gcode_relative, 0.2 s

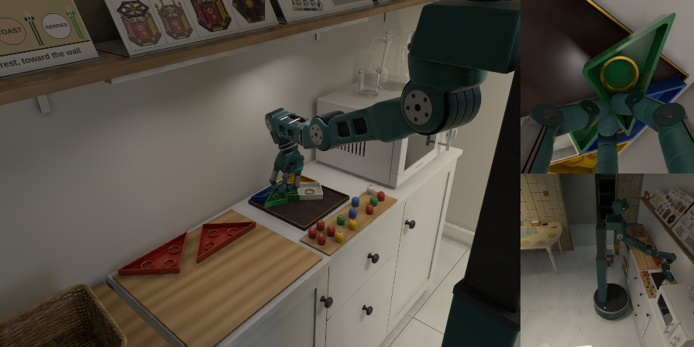R 623 -83 865, 23 4 -97, 95 22 23, 0, tips 0 -7 151, 10 6 152, -5 3 151. Base. Camera -306 685 1568, 71 -52 -47, -60 -80 -4

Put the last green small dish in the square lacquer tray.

G91 G1 X-3.0 Y-32.2 Z3.0 A0.6 B-0.7 C-17.7 S17.0
